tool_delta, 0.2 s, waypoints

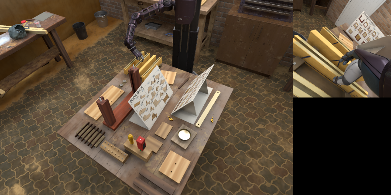R -155 1134 1421, 0 100 0, 83 0 -56, 45, tips 12 10 104, 20 68 106, 5 68 105, -8 33 55, -18 33 50. Base. Camera 1232, -6 77 64, 100 8 0

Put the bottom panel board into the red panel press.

R499500521500500500501t500500500i500500500m500501500r500500499l500500500 B500500500
